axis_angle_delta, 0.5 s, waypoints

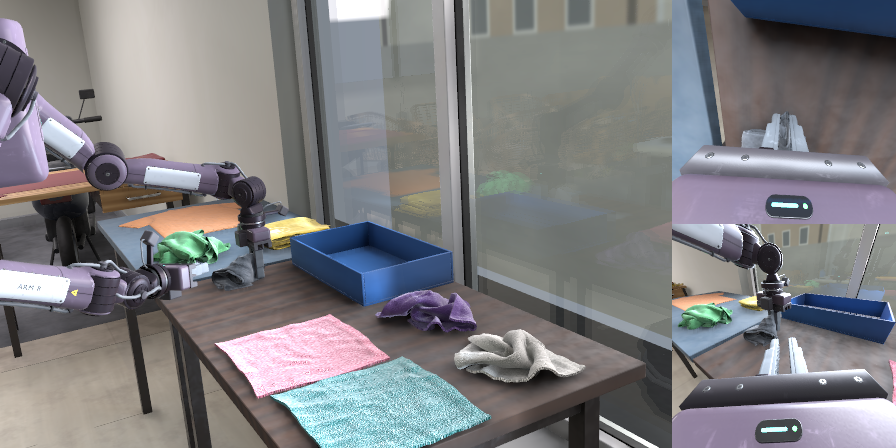R 401 24 117, 82 55 -14, 57 -82 7, 13. L 595 196 20, 0 0 -100, 1 -100 0, 11. Base. Camera 46 -1353 544, 44 87 -25, 88 -47 -8

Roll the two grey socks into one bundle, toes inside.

right position: 0.0 0.0 0.0
left position: -0.7 3.3 1.6; rotation: -0.12 0.02 -0.99 1.2; gripper: 0.5
base: 0.0 0.0 0.0
